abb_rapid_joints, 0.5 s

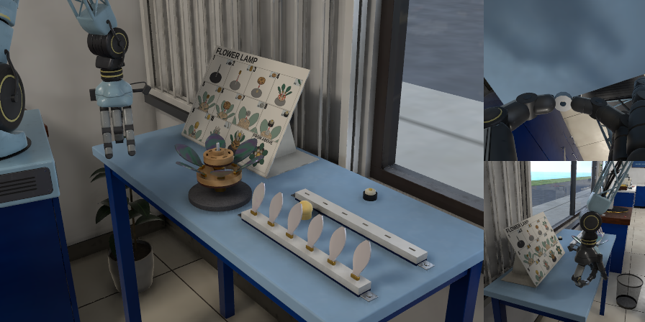R joints -62 29 -15 130 18 24 133, 378 363 57, -1 -1 -100, -18 -98 1, 20, tips 0 -24 157, 30 109 170, 0 19 159, -30 102 174. Torso joints 504. Base. Camera 133 -1178 640, 34 85 -40, 92 -38 -3
MoveAbsJ [-62.3,28.8,-15.3,130.0,17.6,23.9,132.8], vmax, fine, tool0;
g_MoveTo 20.1;
Set_thumb [0.0,-24.4,157.1];
Set_index [30.3,109.0,169.6];
Set_middle [0.0,19.0,159.4];
Set_ring [-30.3,101.9,174.0];
Set_torso [504.3];
Set_base [0.0,0.0,0.0];

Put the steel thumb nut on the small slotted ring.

MoveAbsJ [-56.5,16.0,-22.5,137.2,11.6,29.5,126.9], vmax, fine, tool0;
g_MoveTo 5.1;
Set_thumb [0.0,-19.3,154.9];
Set_index [30.3,108.8,169.8];
Set_middle [0.0,11.9,156.2];
Set_ring [-30.3,108.5,169.5];
Set_base [0.1,0.0,0.0];
